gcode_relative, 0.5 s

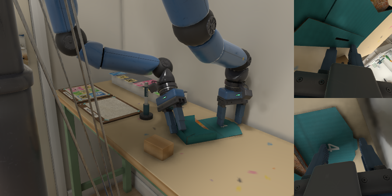R 563 -105 19, -2 1 -100, 95 -30 -2, 66. L 351 -60 33, -20 -63 -75, 21 -78 59, 27. Base. Camera -168 -605 410, 55 76 -34, 81 -59 0

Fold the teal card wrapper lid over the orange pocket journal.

T1 G91 G1 X-6.4 Y2.5 Z1.1 A0.4 B0.3 C0.0 S65.7
T2 G91 G1 X0.0 Y0.0 Z0.0 A0.0 B0.0 C0.0 S25.9
